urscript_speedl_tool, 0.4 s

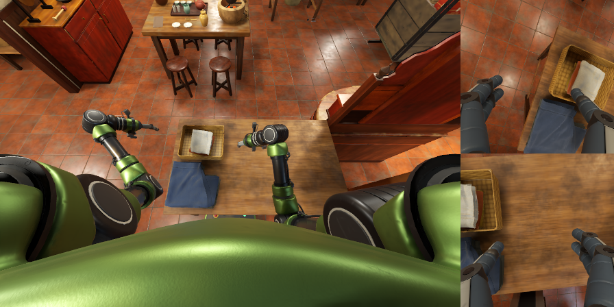R 110 712 363, 6 96 28, 100 -6 0, 110, tips 0 -64 146, 12 63 147, -12 63 147. L -461 713 445, 4 95 30, 97 -11 22, 109, tips 0 64 145, 12 -62 147, -12 -62 147. Base. Head 0 66. Camera 1791, 0 91 41, 100 0 0

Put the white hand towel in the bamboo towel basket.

speedl(in_tool([-0.019, 0.190, -0.004, 0.11, 0.10, 0.00]), a=5) # right
rq_move(32) # right
set_thumb([0.000, 0.000, 0.000]) # right
set_index([0.000, 0.000, 0.000]) # right
set_middle([0.000, 0.000, 0.000]) # right
speedl(in_tool([-0.049, -0.117, -0.034, 0.25, 0.12, -0.12]), a=5) # left
rq_move(33) # left
set_thumb([0.000, 0.000, 0.000]) # left
set_index([0.000, 0.000, 0.000]) # left
set_middle([0.000, 0.000, 0.000]) # left
set_base([0.000, 0.000, 0.000])
set_head([0.00, 0.00])
